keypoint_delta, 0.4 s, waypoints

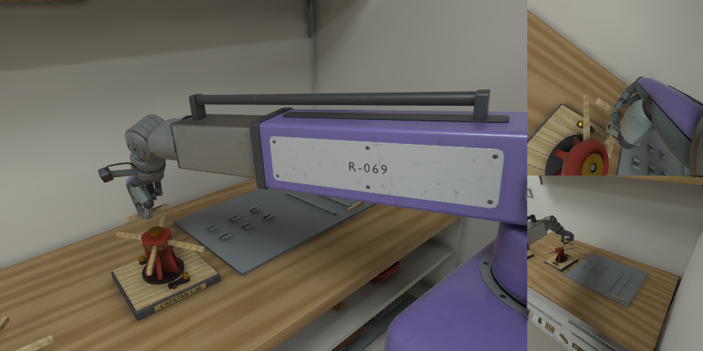R -291 378 741, 1 100 -2, -55 2 83, 0, tips 17 38 103, 19 57 103, 7 32 71, -8 28 65, -17 31 57. Base. Camera 498, -3 37 93, 100 7 0

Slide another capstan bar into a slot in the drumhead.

R467500395501499496502500496t500503498i500496498m500500500r500500499l500500501 B500500500
